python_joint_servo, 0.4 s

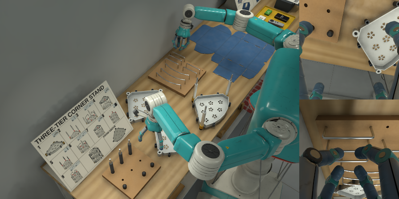R joints 75 47 -57 52 95 -85 -106, 619 -294 113, 5 30 -95, -56 79 22, 25, tips 0 -19 123, 20 0 123, 0 19 123, -19 0 123. L joints 96 77 -88 98 -74 85 -6, 475 357 193, -1 1 -100, 71 -70 -1, 120, tips 0 66 123, 67 0 123, 0 -67 123, -66 0 123. Torso joints 402. Camera 202 988 1268, 27 -57 -77, -90 -43 0
right.servo_j([1.301, 0.817, -0.988, 0.911, 1.659, -1.484, -1.845])
right.gripper.move(0.025)
right.move_thumb(0.000, -0.019, 0.123)
right.move_index(0.020, 0.000, 0.123)
right.move_middle(0.000, 0.019, 0.123)
right.move_ring(-0.019, 0.000, 0.123)
left.servo_j([1.681, 1.344, -1.540, 1.708, -1.291, 1.479, -0.104])
left.gripper.move(0.120)
left.move_thumb(0.000, 0.066, 0.123)
left.move_index(0.067, 0.000, 0.123)
left.move_middle(0.000, -0.067, 0.123)
left.move_ring(-0.066, 0.000, 0.123)
torso.move(0.402)

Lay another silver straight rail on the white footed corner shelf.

right.servo_j([1.297, 0.812, -0.990, 0.908, 1.653, -1.476, -1.848])
right.move_thumb(0.000, -0.020, 0.123)
right.move_middle(0.000, 0.020, 0.123)
right.move_ring(-0.020, 0.000, 0.123)
left.move_ring(-0.067, 0.000, 0.123)
